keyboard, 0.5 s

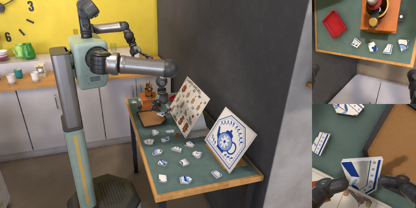R 22 806 1514, 1 100 -1, -75 1 66, 38, tips 0 -30 130, 23 91 139, 0 26 131, -23 91 138. L -139 579 1942, 34 94 -8, -92 32 -23, 126, tips 0 76 145, 23 -103 129, 0 -74 147, -23 -103 129. Base. Camera 903, -1 44 90, 100 3 0

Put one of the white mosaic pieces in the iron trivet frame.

R> a27 f2 w85 i1 e20 x15
